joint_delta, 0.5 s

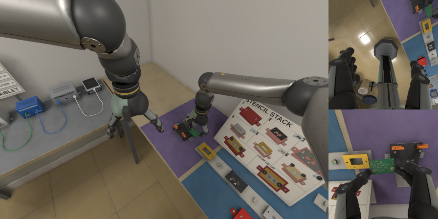R joints 88 25 -108 77 -72 3 105, 592 -172 952, -1 -1 -100, 80 60 -1, 56, tips 0 -38 145, 23 34 146, 0 35 147, -23 97 134. L joints 132 27 -107 124 -71 33 -82, 402 86 1225, 0 0 -100, 0 -100 0, 126, tips 0 76 145, 23 -74 147, 0 -74 147, -23 -74 147. Torso joints 858. Base. Camera 137 -1 1586, 69 0 -72, 0 -100 0

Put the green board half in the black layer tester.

R468344468223525583413496t500501500i500500500m500499500r500501499 L500500501501500500501500 B500500500
